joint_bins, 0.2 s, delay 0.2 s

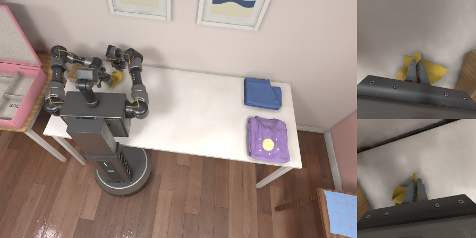R joints 103 -7 -123 66 -62 16 -5, 624 -13 840, 17 -2 -99, -14 -99 0, 6. L joints 100 13 -112 112 -64 -9 157, 486 68 820, 18 -10 -98, 50 86 0, 6. Torso joints 643. Base. Camera -659 -468 2344, 48 -2 -88, 2 -100 4

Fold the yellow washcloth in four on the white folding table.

132 130 130 131 125 130 128 16 134 129 132 131 124 134 131 0 128 128 128 128
